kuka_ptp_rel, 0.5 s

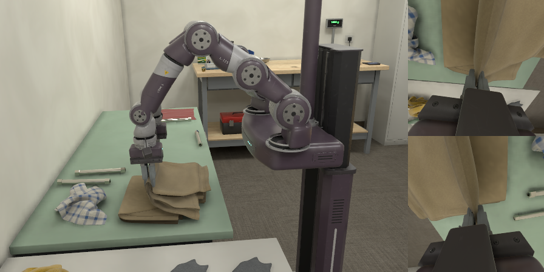R joints -17 46 -1 100 1 36 -71, 476 -59 266, -1 1 -100, 100 -4 -1, 11. L joints -5 47 -6 104 0 36 -88, 482 152 264, -3 0 -100, -100 5 3, 9. Torso joints 718. Base. Camera 380 1181 759, -6 -94 -32, -100 8 -2

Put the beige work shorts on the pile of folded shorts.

R: PTP_REL {A1 0.87, A2 6.48, A3 -0.73, A4 -7.49, A5 0.05, A6 2.84, A7 -0.96}
R: GRIP(7.0)
L: PTP_REL {A1 0.24, A2 6.09, A3 -0.44, A4 -7.26, A5 0.10, A6 2.05, A7 -0.35}
L: GRIP(5.8)
